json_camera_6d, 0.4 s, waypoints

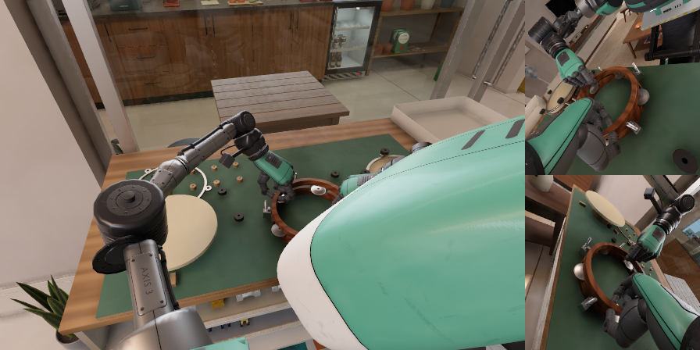R 215 104 692, 1 74 67, -94 -22 26, 2, tips 19 33 107, 19 55 108, 7 45 63, -10 43 56, -22 42 51. L 37 65 745, 1 75 66, -92 -25 30, 0, tips 18 -37 106, 19 -59 108, 7 -45 63, -10 -43 56, -22 -41 51. Base. Camera 569, -1 -77 -64
{"right": {"position": [0.215, 0.104, 0.692], "rotation": [-0.338, 0.632, -0.698, -0.941, -0.220, 0.257], "gripper": 0.002, "thumb": [0.019, 0.033, 0.107], "index": [0.019, 0.055, 0.108], "middle": [0.007, 0.045, 0.063], "ring": [-0.010, 0.043, 0.056], "little": [-0.022, 0.042, 0.051]}, "left": {"position": [0.037, 0.065, 0.745], "rotation": [-0.388, 0.610, -0.691, -0.922, -0.248, 0.298], "gripper": 0.000, "thumb": [0.018, -0.037, 0.106], "index": [0.019, -0.059, 0.108], "middle": [0.007, -0.045, 0.063], "ring": [-0.010, -0.043, 0.056], "little": [-0.022, -0.041, 0.051]}, "base": [0.000, 0.000, 0.000]}

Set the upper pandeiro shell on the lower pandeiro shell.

{"right": {"position": [0.215, 0.109, 0.697], "rotation": [-0.340, 0.631, -0.698, -0.940, -0.220, 0.259], "gripper": 0.004, "thumb": [0.019, 0.031, 0.107], "index": [0.019, 0.056, 0.108], "middle": [0.007, 0.045, 0.063], "ring": [-0.010, 0.043, 0.056], "little": [-0.021, 0.041, 0.051]}, "left": {"position": [0.037, 0.070, 0.750], "rotation": [-0.386, 0.611, -0.691, -0.922, -0.248, 0.296], "gripper": 0.002, "thumb": [0.018, -0.035, 0.106], "index": [0.018, -0.061, 0.108], "middle": [0.007, -0.045, 0.063], "ring": [-0.011, -0.042, 0.056], "little": [-0.021, -0.041, 0.051]}, "base": [0.000, 0.000, 0.000]}
